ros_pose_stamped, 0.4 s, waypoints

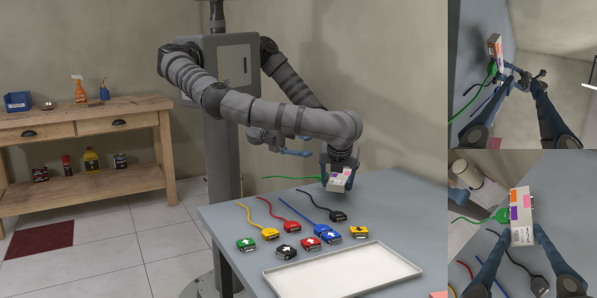R 610 -103 60, -31 50 -81, 91 41 -10, 51. L 475 -63 139, 99 -15 -1, 1 -1 100, 38. Camera 1143 -1040 492, -70 65 -29, 69 72 -6
right_pose: {position: {x: 0.6104, y: -0.1034, z: 0.0596}, orientation: {x: -0.528, y: -0.791, z: -0.127, w: 0.282}}
right_gripper: {position: 0.0514}
left_pose: {position: {x: 0.4748, y: -0.0633, z: 0.1389}, orientation: {x: 0.539, y: 0.462, z: 0.462, w: 0.532}}
left_gripper: {position: 0.0377}

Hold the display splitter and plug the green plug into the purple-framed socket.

right_pose: {position: {x: 0.6095, y: -0.0974, z: 0.0245}, orientation: {x: -0.540, y: -0.782, z: -0.133, w: 0.282}}
right_gripper: {position: 0.0413}
left_pose: {position: {x: 0.4751, y: -0.0637, z: 0.1429}, orientation: {x: 0.537, y: 0.462, z: 0.463, w: 0.533}}
left_gripper: {position: 0.0382}
